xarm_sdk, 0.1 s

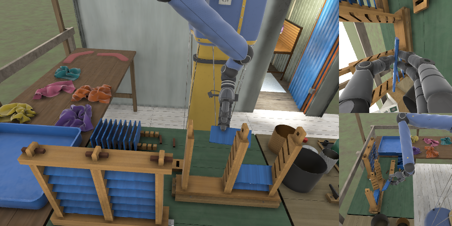R 744 -80 1040, 73 -10 -67, -64 24 -73, 2, tips 0 -12 175, 15 13 178, -15 13 178. Base. Camera 1442 -305 1613, -81 -2 -59, -5 100 4
arm.set_servo_cartesian([743.9, -80.1, 1040.2, -132.7, 6.6, -103.6])
arm.set_gripper_position(11)
arm.move_thumb(0.0, -11.6, 175.1)
arm.move_index(15.2, 12.9, 177.7)
arm.move_middle(-15.2, 12.9, 178.2)
base.move(0.0, 0.0, 0.0)

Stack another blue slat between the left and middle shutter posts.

arm.set_servo_cartesian([762.1, -41.5, 1047.4, -128.6, 4.2, -95.3])
arm.set_gripper_position(0)
arm.move_thumb(0.0, 7.0, 165.6)
arm.move_index(15.2, -3.1, 171.1)
arm.move_middle(-15.2, -3.4, 170.6)
